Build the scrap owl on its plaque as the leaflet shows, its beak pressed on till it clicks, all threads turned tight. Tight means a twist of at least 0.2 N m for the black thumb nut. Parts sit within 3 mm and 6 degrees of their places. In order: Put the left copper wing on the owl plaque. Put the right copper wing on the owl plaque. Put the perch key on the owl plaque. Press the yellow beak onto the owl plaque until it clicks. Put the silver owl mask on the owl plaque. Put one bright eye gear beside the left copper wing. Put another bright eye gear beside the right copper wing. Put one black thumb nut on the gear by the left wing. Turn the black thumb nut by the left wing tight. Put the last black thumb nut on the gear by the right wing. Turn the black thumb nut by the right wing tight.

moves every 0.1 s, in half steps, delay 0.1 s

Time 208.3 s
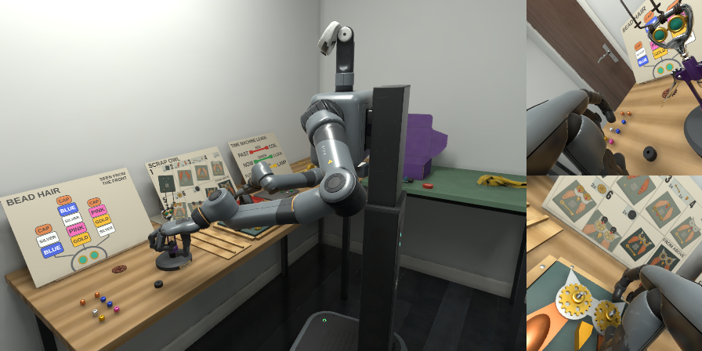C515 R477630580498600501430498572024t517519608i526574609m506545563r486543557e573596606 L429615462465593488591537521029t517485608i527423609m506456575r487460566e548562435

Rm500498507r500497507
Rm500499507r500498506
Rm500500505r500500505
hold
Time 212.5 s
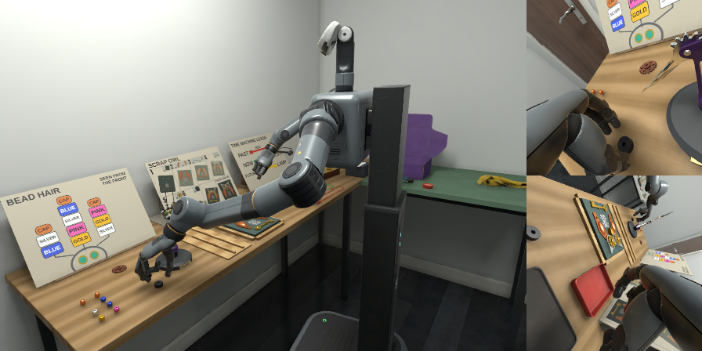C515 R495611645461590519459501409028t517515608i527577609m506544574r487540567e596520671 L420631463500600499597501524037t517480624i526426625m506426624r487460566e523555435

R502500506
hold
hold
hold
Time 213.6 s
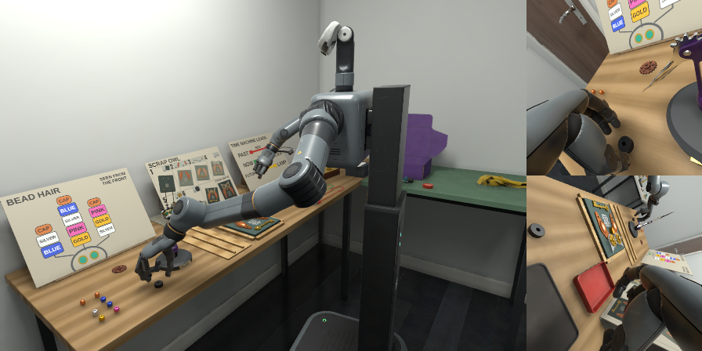C515 R495611647461590519459502409028t517515608i527577609m506544574r487540567e597519671 L420631463499600499597501524037t517480624i526426625m506426624r487460566e524555435

L498506501502502499500
L498510501
L498510499
L498510501
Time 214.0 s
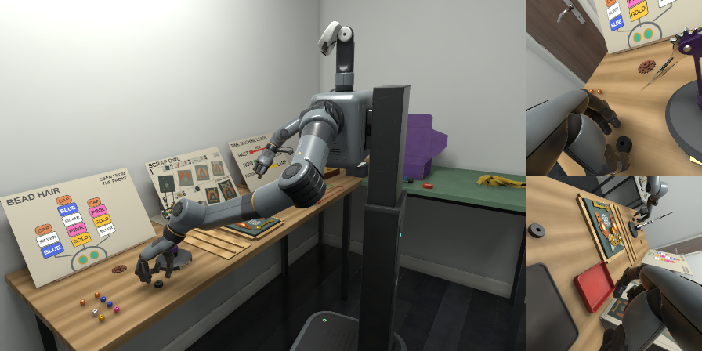C515 R495611647461590519459502409028t517515608i527577609m506544574r487540567e597519671 L420633463500600500597500523037t517480624i526426625m506426624r487460566e523556436

L500510500
L500512500
L500512500
L500510500
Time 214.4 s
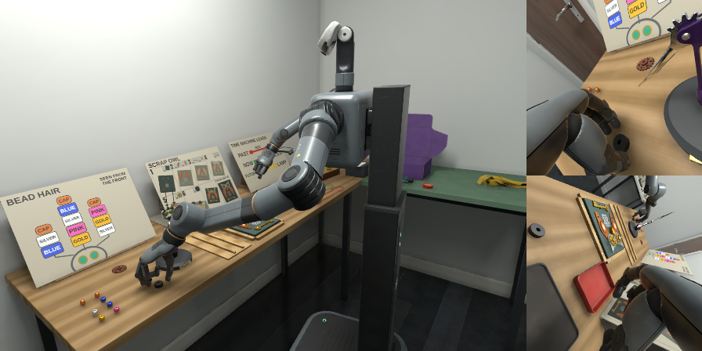C515 R495611647461590519459502409028t517515608i527577609m506544574r487540567e597519671 L420635463500600500597500523037t517480624i526426625m506426624r487460566e523557436

L500508500
L500506500
L500506500
L500506500
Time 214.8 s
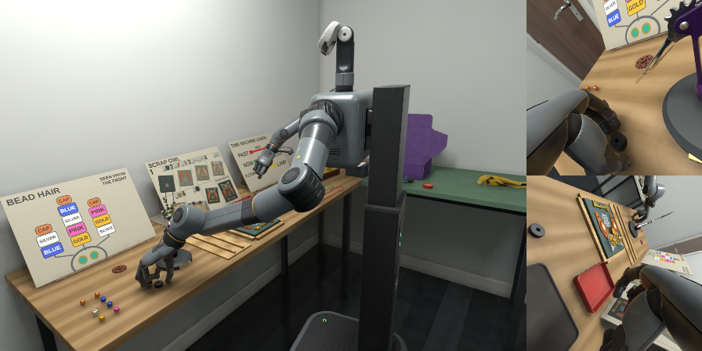C515 R495611647461590519459502409028t517515608i527577609m506544574r487540567e597519671 L420637463500600500597500523037t517480624i526426625m506426624r487460566e523559437

L500504500
L500500500
hold
hold
hold
Lt500499500
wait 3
Lt500499500i500501500m500501500
L500498500t500493500i499507500m500507500
Lt500488500i499512500m500512500
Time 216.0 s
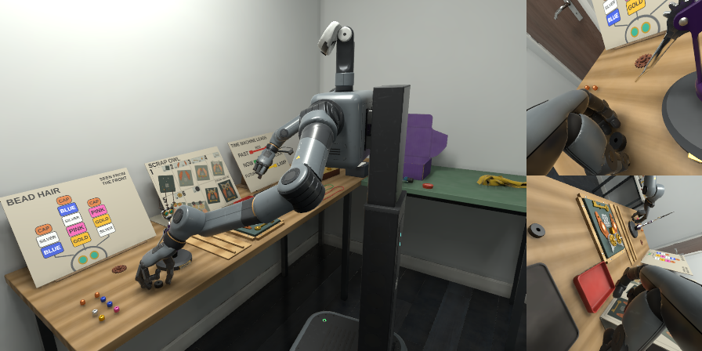C515 R495611647461590519459502409028t517515608i527577609m506544574r487540567e597519671 L420637463500600500597500523036t517480624i526427625m506427624r487460566e523559437

L500500500t500488500i499512500m500512500
Lt500499500i500501500m500501500
Lt501496499i500501499m500500499r500500499
Lt501491497i500503498m500502498r500500497
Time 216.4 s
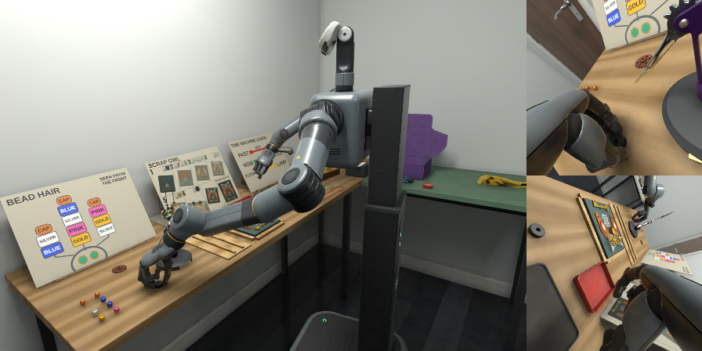C515 R495611647461590519459502409028t517515608i527577609m506544574r487540567e597519671 L420637463500600500597500523021t517473624i525435625m506435625r487460566e523559437

Lt501489497i500505498m500504498
Lt501489497i499507498m500506498r500500497
Lr500500497
Lt501491498
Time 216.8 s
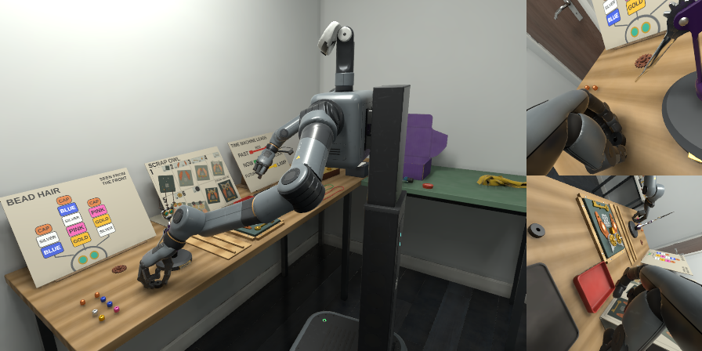C515 R495611647461590519459502409028t517515608i527577609m506544574r487540567e597519671 L420637463500600500597500523018t517470623i525435624m506435624r487460563e523559437

Lr500500497
Lr500500497
L500498500
L500482500t501490497i500505499r500499498
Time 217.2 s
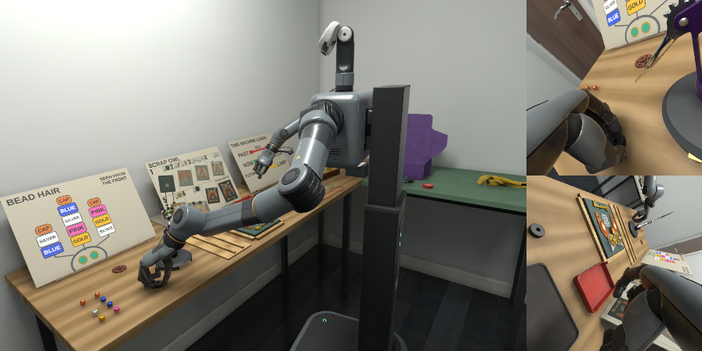C515 R495611647461590519459502409028t517515608i527577609m506544574r487540567e597519671 L420637463500600500597500523018t517471623i525436624m506436624r487460559e523559437

L502458499
L509432503500498500500
L521412513501496498500r500499499
L547416530501494498500
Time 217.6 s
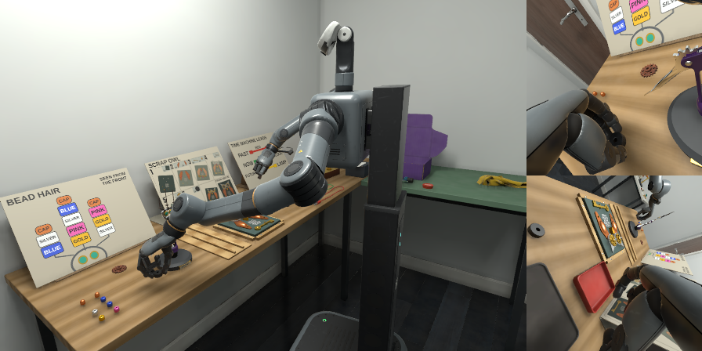C515 R495611647461590519459502409028t517515608i527577609m506544574r487540567e597519671 L421626464500600500597500524018t517470623i525436624m506436624r487459558e524554435

L576436550500494500500
L594464561500494500500e550490487
L602486567499492498500e546500492
L600498574499492498500e537512499
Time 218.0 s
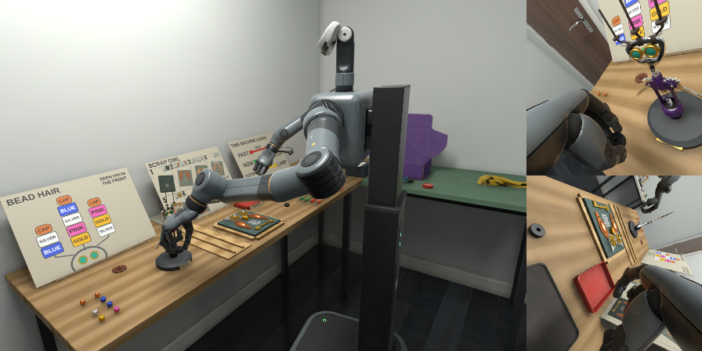C515 R495611647461590519459502409028t517515608i527577609m506544574r487540567e597520671 L438614475500600500596500528018t517470623i525436624m506436624r487458557e533548430

L594502582500492500500e522518504
L581502595502492499500e493526511
L564500608501492498500
L544500618501494498500
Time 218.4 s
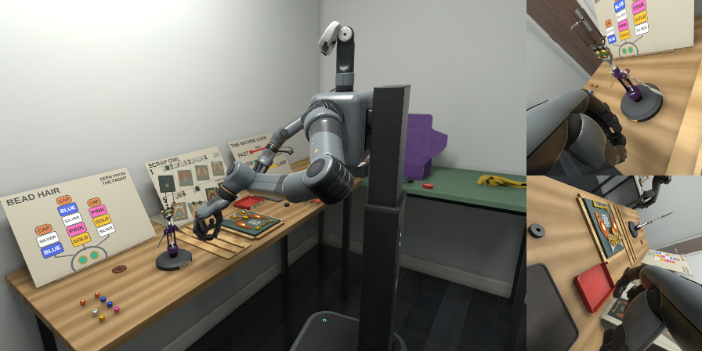C515 R495611646461590519459502409028t517515608i527577609m506544574r487540567e597520671 L457614494499600500594501534018t517470623i525436624m506436624r487458557e538552431

L527500623501494498500
L519500626499494498500
L515498627500494500500
L515498627502494499500
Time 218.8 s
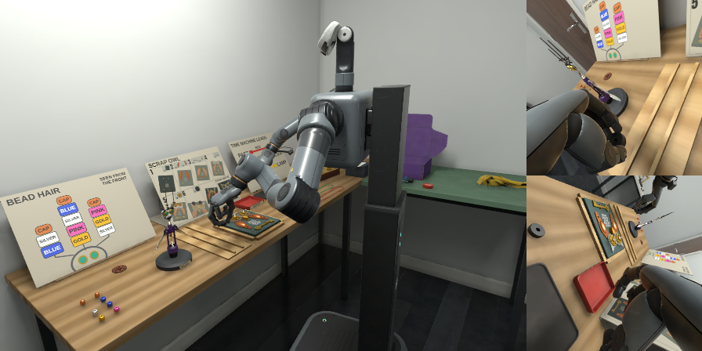C515 R495611647461590519459502409028t517515608i527577609m506544574r487540567e597519671 L463614521500600500592501539018t517470623i525436624m506436624r487458557e522569444

L515498627502494499500e438568621
L513498607502494499500e453546606
L510500581e485540588
L507500565502498499500e544564597
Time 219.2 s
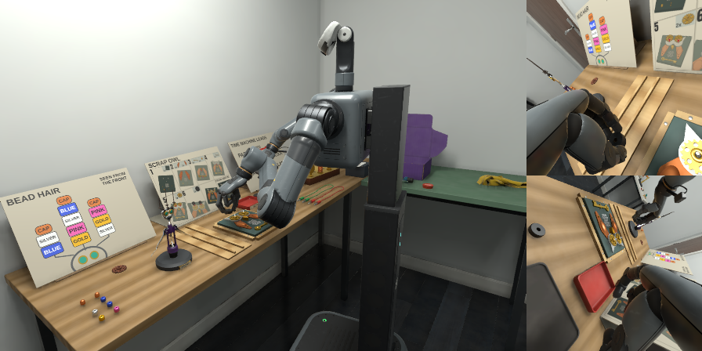C515 R495611647461590519459502409028t517515608i527577609m506544574r487540567e597519671 L466614546500600500590500543018t517470623i525436624m506436624r487458557e509584469

L507500558502496499500e576568607
L510508568500496500500e553542601
L510520581500496500500e518518588
L507532565e505508557
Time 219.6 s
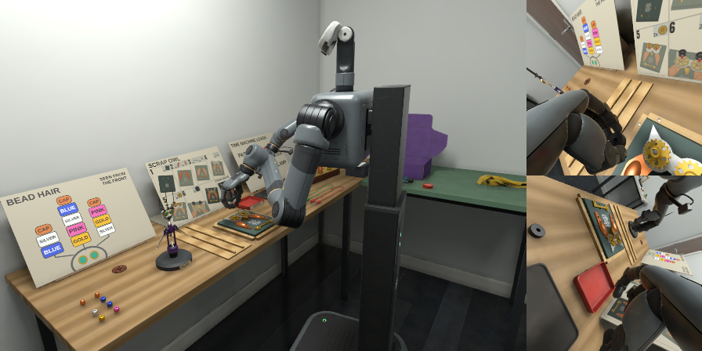C515 R495611647461590519459502409028t517515608i527577609m506544574r487540567e597519671 L468615561500600500589500546018t517470623i525436624m506436624r487458557e519596490

L502540533
L501530510
hold
hold
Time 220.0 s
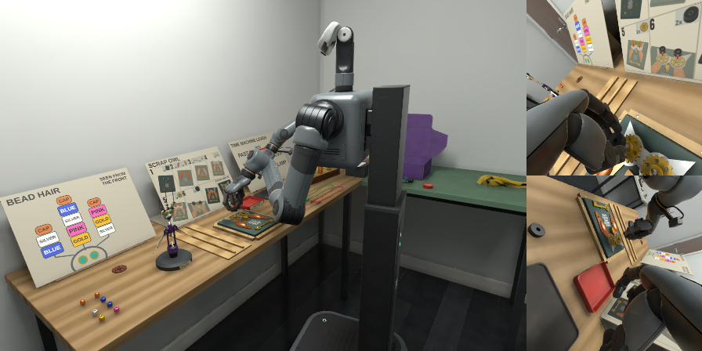C515 R495611647461590519459502409028t517515608i527577609m506544574r487540567e597520671 L469622568500600500589499546018t517470623i525436624m506436624r487458557e520597498

hold
L498508501498500501500
L498514501
L498512501
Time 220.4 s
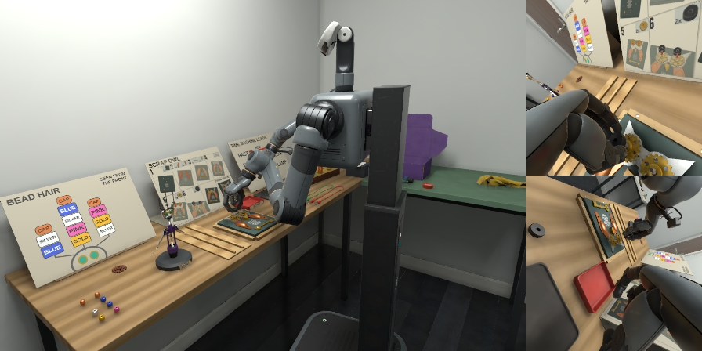C515 R495611647461590519459502409028t517515608i527577609m506544574r487540567e597520671 L469623568500600500589500546018t517470623i525436624m506436624r487458557e520597498

L500508500501500502500
L500504500
L500502500
hold
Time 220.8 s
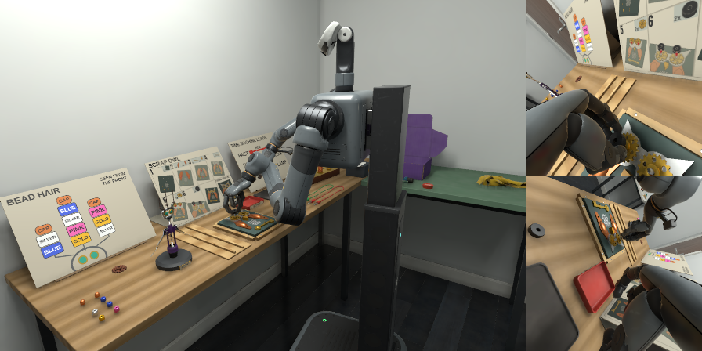C515 R495611647461590519459502409028t517515608i527577609m506544574r487540567e597520671 L469625568499600500589501546018t517470623i525436624m506436624r487458557e520597498

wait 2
L502500499499498498500
hold
L500502500
L500504500
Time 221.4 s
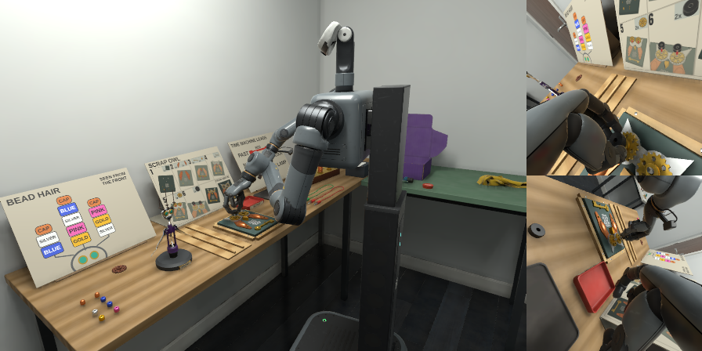C515 R495611647461590519459502409028t517515608i527577609m506544574r487540567e597520671 L469625568500600500588500547018t517470623i525436624m506436624r487458557e521597498

L500506500
L500506500
L502504499
L502504499
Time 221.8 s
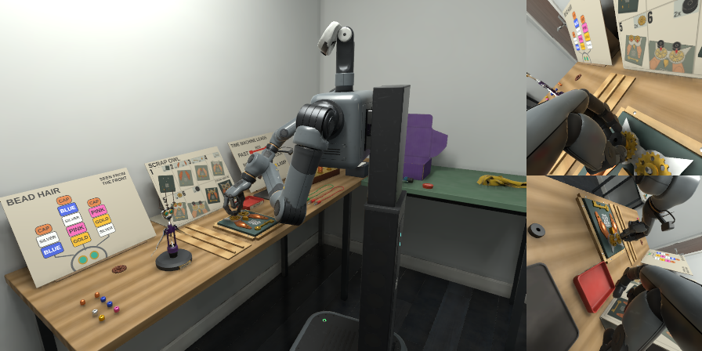C515 R495611647461590519459502409028t517515608i527577609m506544574r487540567e597520671 L469626568500600500588500547018t517470623i525436624m506436624r487458557e521597498

L500506500
L500506500
hold
hold
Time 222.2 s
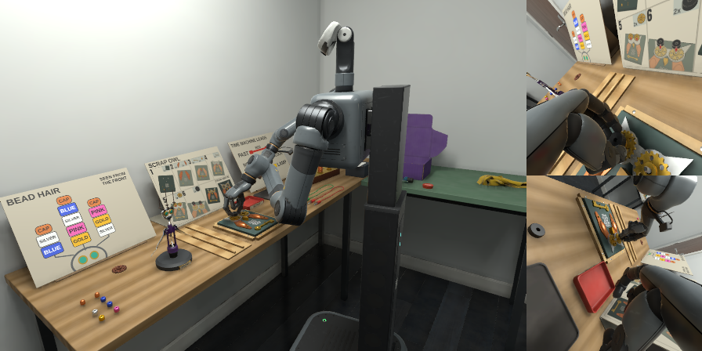C515 R495611647461590519459502409028t517515608i527577609m506544574r487540567e597520671 L469627568500600500588500547018t517470623i525436624m506436624r487458557e521597498

L502500499500548500500
L502500499500598500500e468472386
L503500497500614500500
L503502497500614500500
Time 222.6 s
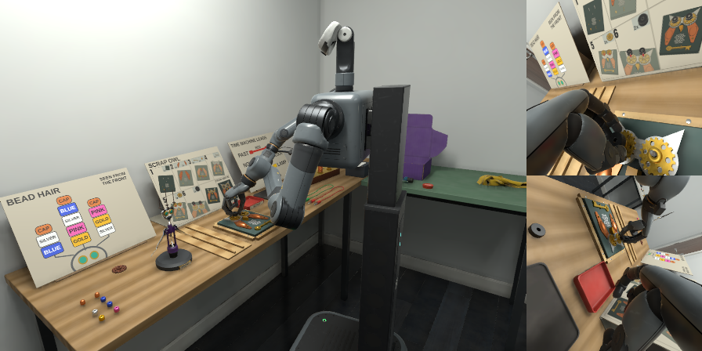C515 R495611647461590519459502409028t517515608i527577609m506544574r487540567e597519671 L469627568500600499600500502018t517470623i525435624m506436624r487458557e518595486

L502502499500614500500e446424391
L504502499500616500500
L504502499500616500500
L503502497501612498500
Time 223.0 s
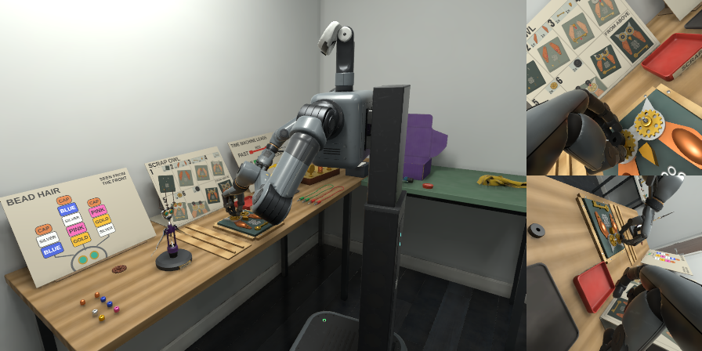C515 R495611646461590519459502409028t517515608i527577609m506544574r487540567e596519671 L469627568499600499565500424018t516470623i525435624m506435624r487458557e506579463

L501502498501602498500t503491498i499506498r500499499
L501504498499590498500
L501504498498584499500
L501504496498584499500
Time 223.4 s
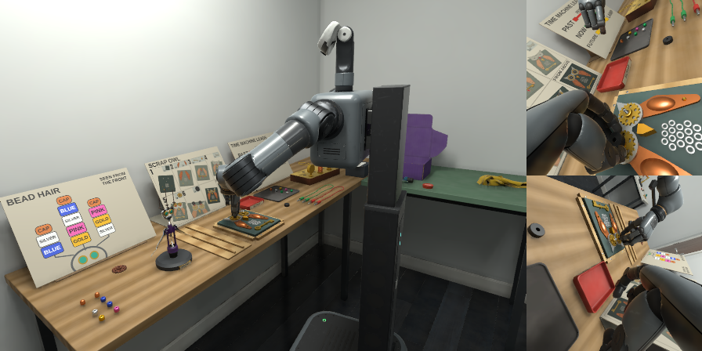C515 R495611647461590519459502409028t517515608i527577609m506544574r487540567e597519671 L469627568499600500495500400018t517470623i525436624m506436624r486457556e488556460

L501504496499586498500e461484550
L501504498498594499500
L501504498498606499500
L499504498498614499500
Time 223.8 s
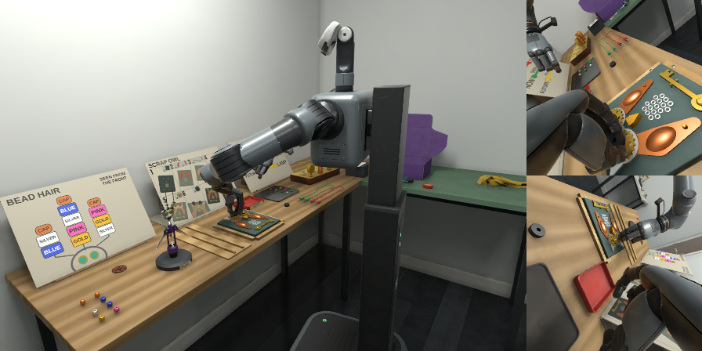C515 R495611647461590519459502409028t517515608i527577609m506544574r487540567e597520671 L468627568499600501433499426018t517470623i525436624m506436624r486457556e478550471

L500504500496616499500
L500504500496616499500
L502504499496616499500
L502504499496616501500m500503499e490494591
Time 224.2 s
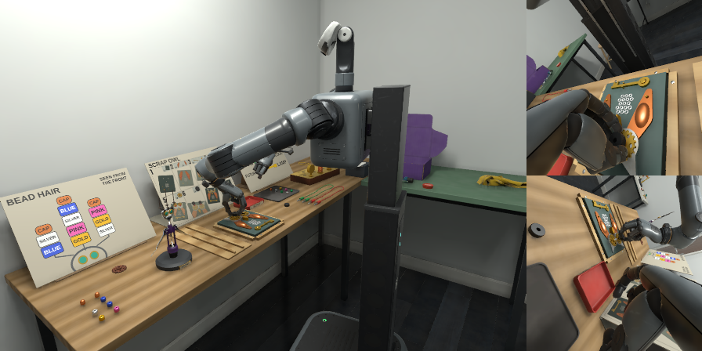C515 R495611647461590519459502409028t517515608i527577609m506544574r487540567e597520671 L468627568500600502400500504018t518471623i525436624m506437624r486457556e472553491

L500504500497616503500
L500502500497616503500e492472569
L502502499497616503500t500489497i500504499m500502500e487450560
L502504499496588501500t500495499i500502500m500501500e491456545
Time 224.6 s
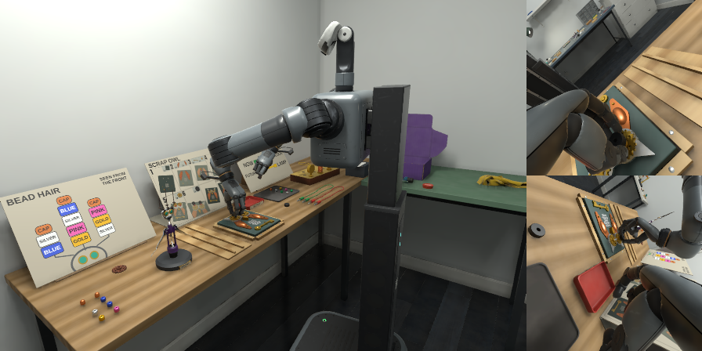C515 R495611647461590519459502409028t517515608i527577609m506544574r487540567e597519671 L468627568500600501440499580018t518471623i525437624m506437623r486457556e470549508

L502502499496542501500t499500500i500499500m500499500
L502502499498514501500t500501500
Lt500502500i500498500m500498500
Lt500502500i500498500m500497500
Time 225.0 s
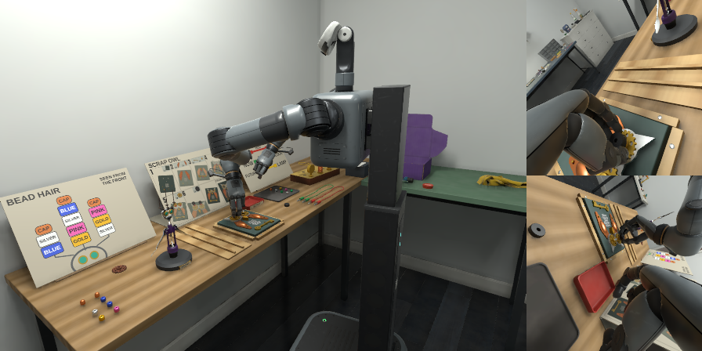C515 R495611647461590519459502409028t517515608i527577609m506544574r487540567e597519671 L468627568501600500467500594021t518473624i525435624m506436624r486457556e469543514

Lt500502500i500496500m500496500
L500500500t500503500m500496500
hold
Li500498500m500498500r500501502
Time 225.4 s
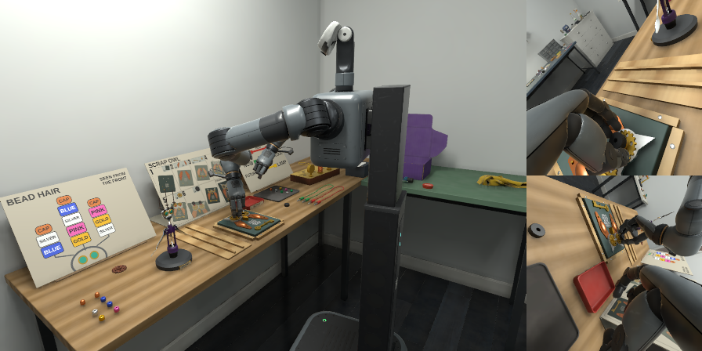C515 R495611647461590519459502409028t517515608i527577609m506544574r487540567e597519671 L469628568501600500467500594028t518476624i525432624m506432624r486457556e469544514

L498498501501476502500t499501500m500498501r500501505
L494496502499432502500i500498501m500498501r500501505
L492498502500404500500m500498501r500501505
L496500499502396499500i500499500r500501505e497506457
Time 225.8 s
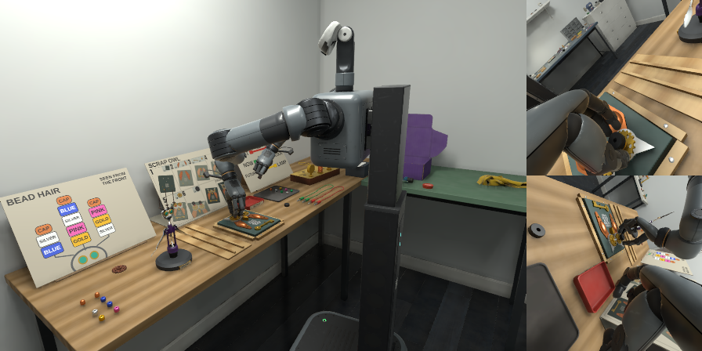C515 R495611647461590519459502409028t517515608i527577609m506544574r487540567e597519671 L468627569499600499437500578031t517477624i526430625m506430624r487458561e469545512

L497498497500394500500i500499500r500501505
L499498496502394499500r500501504
L501500496502394499500e504498417
L501500498502394499500
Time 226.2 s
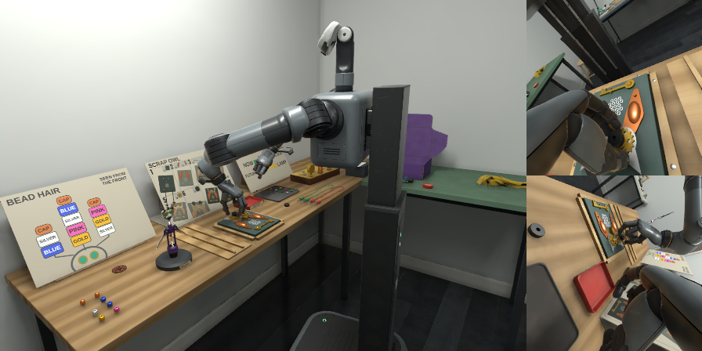C515 R495611647461590519459502409028t517515608i527577609m506544574r487540567e597520671 L467627568499600499400499508032t517477624i526429625m506429625r487460566e469546500

L501498498504394499500
L501498498504394499500e520482406
L503500497502398499500
L503502497502406499500
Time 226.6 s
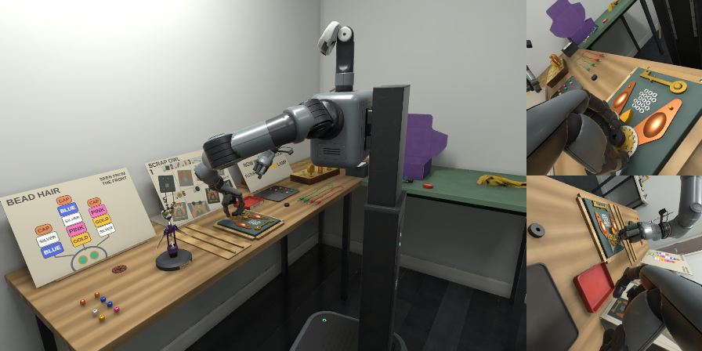C515 R495611647461590519459502409028t517515608i527577609m506544574r487540567e597519671 L467627568500600498425499434032t517478624i526428625m506429625r487460567e472544481

L503504497502412499500
L504502499502420501500
L504502501504428501500e532518453
L507502504504430499500e548560452
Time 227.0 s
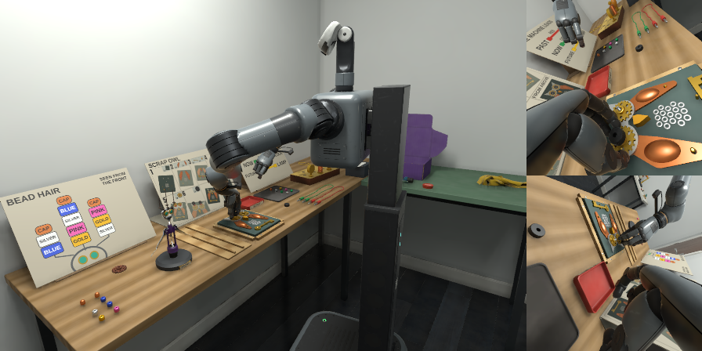C515 R495611647461590519459502409028t517515608i527577609m506544574r487540567e597519671 L467628567501600498480498402033t517478624i526428625m506429625r487460567e476540468

L507500502502424501500e562586456
L504500501502420501500
L503500503502414501500
L501498504501402504500
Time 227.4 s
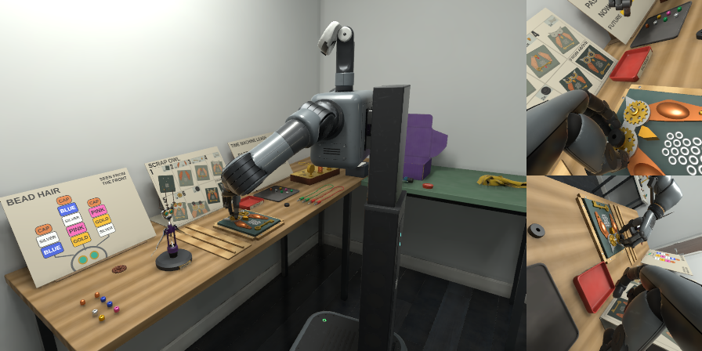C515 R495611646461590519459502409028t517515608i527577609m506544574r487540567e597519671 L468628567502600500538499407032t517478624i526428625m506429625r487460567e488555459

L501496504501394504500
L501496504501392502500
L501498504501394502500e547590580
L501496504501394502500
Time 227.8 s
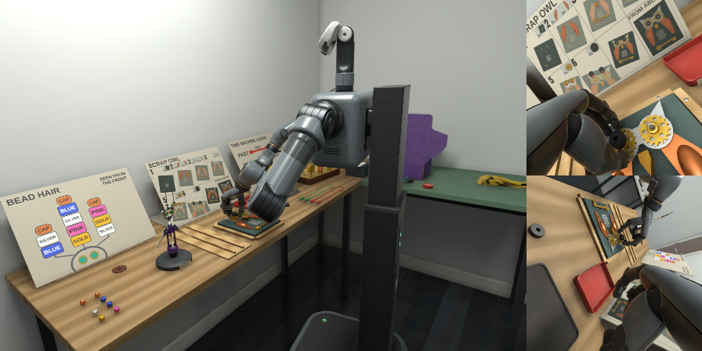C515 R495611647461590519459502409028t517515608i527577609m506544574r487540567e597519671 L468628568502600501592499462032t517478624i526428625m506429625r487460567e502578466

L501496504498394501500t500494500i499506500m500506500e537566610
L501498504498394501500t500489500i499512500m500512500
L501496504498418501500t500498500i500501500m500501500
L503496503498460501500t500495499i500502499m500501499r500500499
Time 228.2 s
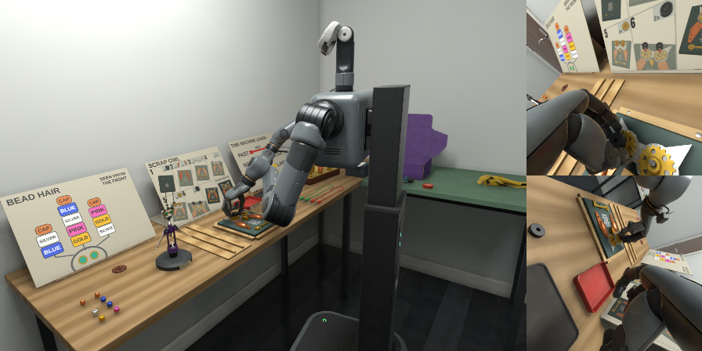C515 R495611647461590519459502409028t517515608i527577609m506544574r487540567e597519671 L469628568500600502592499538020t517473624i525435625m506436625r487460567e511592488

Lt501491497i500502498m500501497r500500497
Lt501486496i499508498m500508497
Lm500507498r500500497
Lr500500497
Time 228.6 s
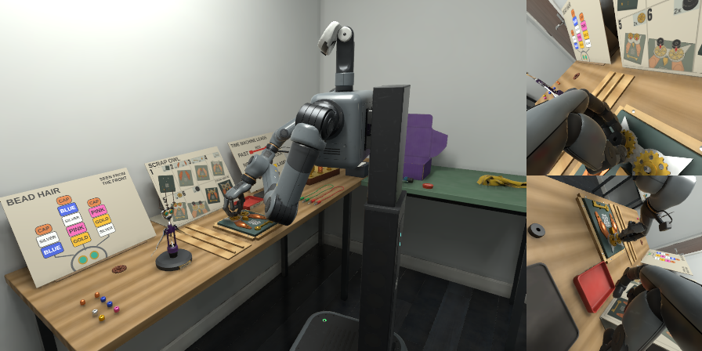C515 R495611647461590519459502409028t517515608i527577609m506544574r487540567e597519671 L469628568500600501588500547018t517470623i525435624m506436623r487460564e513594494

L500498500500508500500r500500497
L499498498498548501500t501488497r500500497e476482447
L499500498499592502500r500500497
L499500496499612502500e456440382
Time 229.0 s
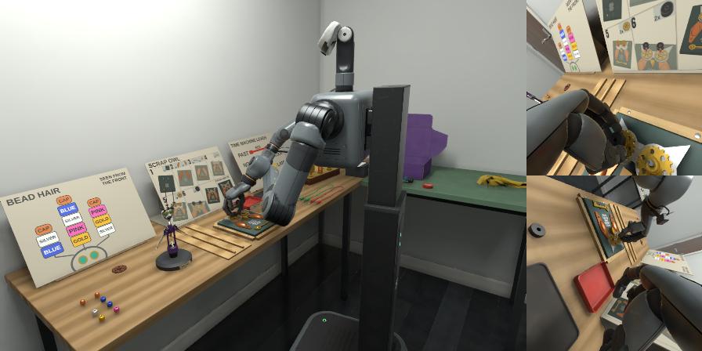C515 R495611647461590519459502409028t517515608i527577609m506544574r487540567e597520671 L469628568500600500597500523018t517470623i525436624m506436624r487460561e511593489

L499500496498616501500i500504499m500504499r500499497
L499500496498616501500e453408399
L499500496500616500500
L497502497499616498500
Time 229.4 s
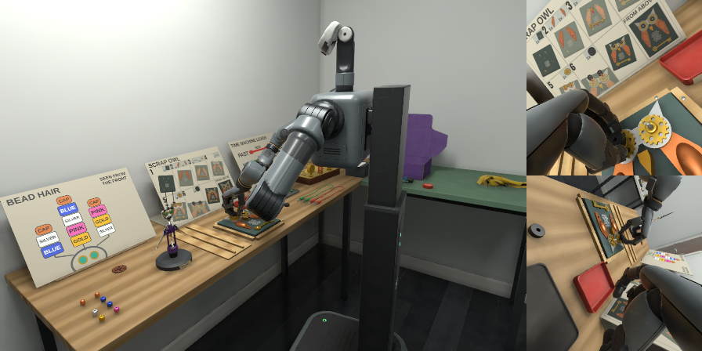C515 R495611647461590519459502409028t517515608i527577609m506544574r487540567e597519671 L469628568499600499580500440018t517470623i525435624m506436624r487459558e501577466

L497502497499614498500i500506499r500499499
L497502497501596498500
L495502497501578498500
L494502495500572500500
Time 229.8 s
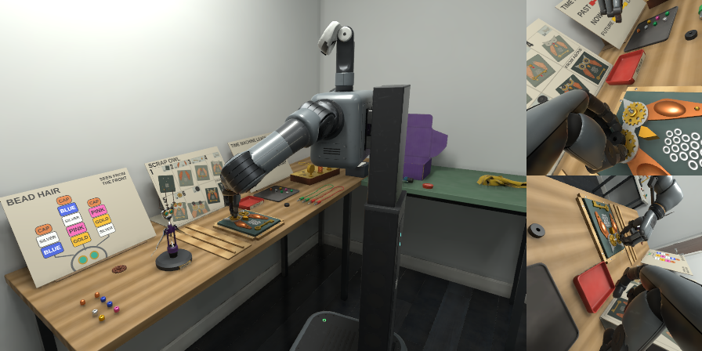C515 R495611647461590519459502409028t517515608i527577609m506544574r487540567e597519671 L468627568500600500515500401017t517469623i525435625m506436624r487458557e487554460

L493502496500572500500
L493502496498572499500
L493500498498572499500
L494500500498584499500t499491497i499508497m500506498r500499500
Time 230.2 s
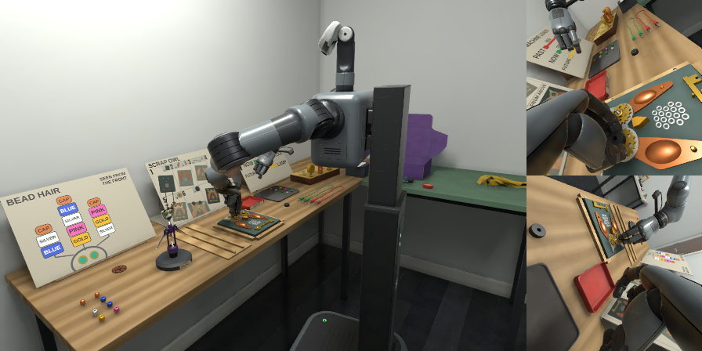C515 R496611647461590519459502409028t517515608i527577609m506544574r487540567e597519671 L468627568500600500461500408017t518468623i525434625m506435624r486458556e477541468

L494500500498602501500
L494500502500612500500
L494498502498616499500
L495498504498616501500e480508606
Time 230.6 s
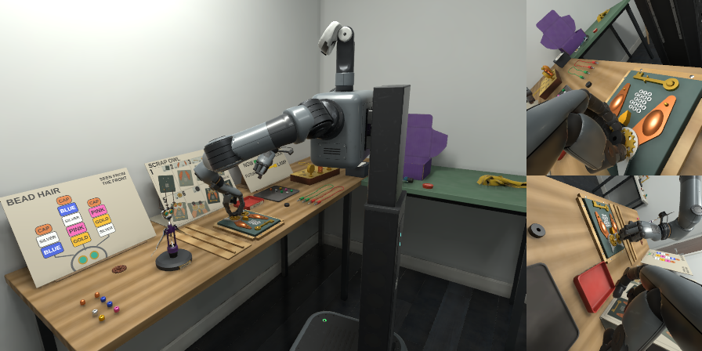C515 R495611647461590519459502409028t517515608i527577609m506544574r487540567e597519671 L468627568500600501408501461017t517468623i525434624m506435625r486457556e472546482

L495498504498616501500
L497498503497616503500
L497500503497616503500e498492582
L499500502496616501500
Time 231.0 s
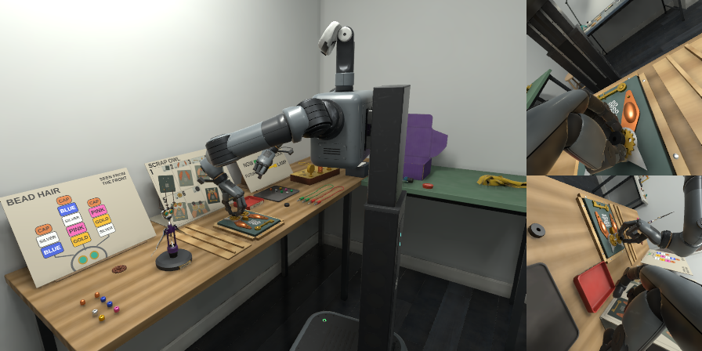C515 R495611647461590519459502409028t517515608i527577609m506544574r487540567e597519671 L468627568501600501411500546018t516469623i525435624m506435625r486457556e469547503

L499500502496616501500i500507499e501484552
L499500502499588502500t500495499i500503499m500503499e498476534
L498498501499542502500t501500500i500499500m500499500
L498500501500512500500t500501500i500499500
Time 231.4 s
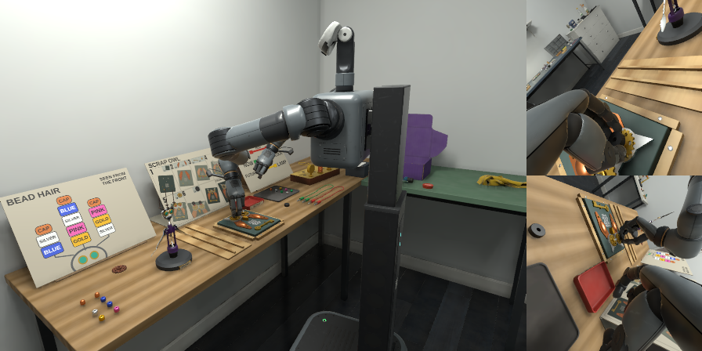C515 R495611647461590519459502409028t517515608i527577609m506544574r487540567e597520671 L468627569500600500464501593018t516470623i525435624m506435625r486457556e469544514

L498500501500502500500t500501500i500498500m500498500
Lt500502500i500497500m500498500
Lt500503500i500496500m500497500
Lt501505500m500495500r500502504
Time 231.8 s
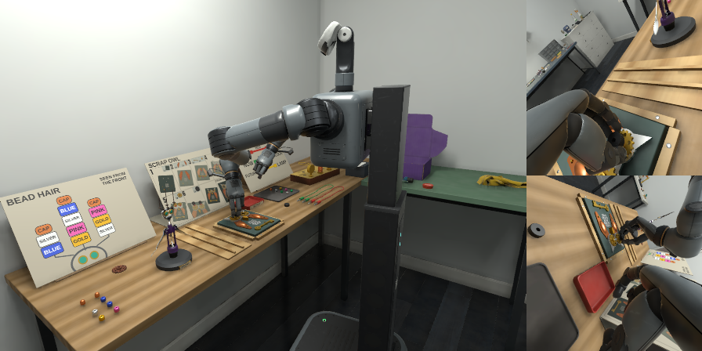C515 R495611647461590519459502409028t517515608i527577609m506544574r487540567e597520671 L467627569500600499466501594023t516472623i525432624m506432625r486457556e469543515

Lt501505500i500498500r500501505
Li500499500m500498499r500501505
L502500499500476500500t500503500i500499500m500500499r500501506
L501500498502434499500m500501500
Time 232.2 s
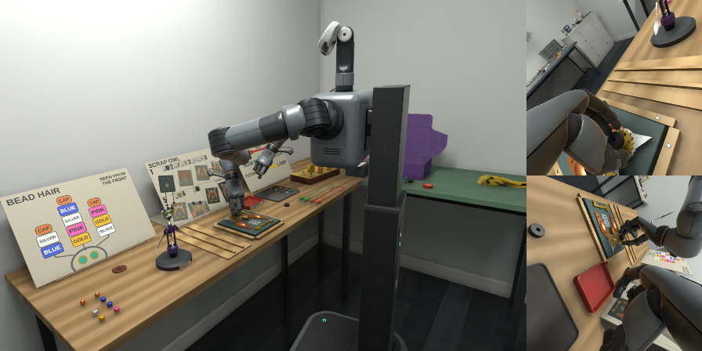C515 R495611647461590519459502409028t517515608i527577609m506544574r487540567e597520671 L468627569500600499464501593031t517477623i526429624m506428624r487458561e469543515

L499500496502404501500r500501504
L498500494500394500500e498504451
L499500496501394498500
L499500496502394499500
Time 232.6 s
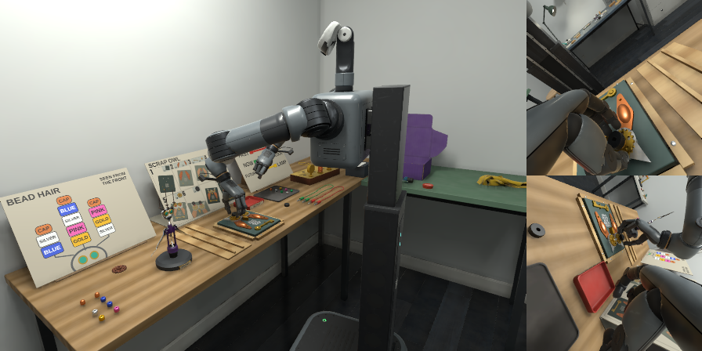C515 R495611647461590519459502409028t517515608i527577609m506544574r487540567e597519671 L468627568500600499412500547033t517478623i526429624m506429625r487459566e469545508

L499500496502394499500e504498417
L501498496502394499500
L501498496502392499500
L503500495502394499500e520482406
